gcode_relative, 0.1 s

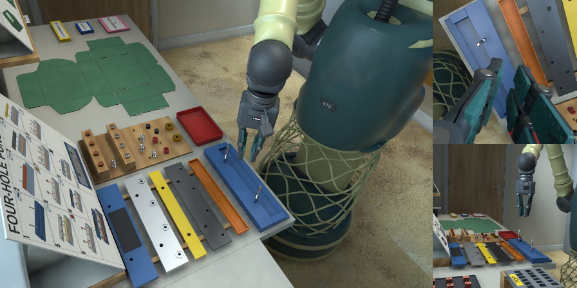R 651 14 208, -1 0 -100, 56 -83 0, 16. Base. Camera 1132 301 756, -55 -45 -70, -70 71 11

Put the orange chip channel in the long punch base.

G91 G1 X1.4 Y-3.4 Z-7.0 A0.2 B-0.4 C3.4 S16.0
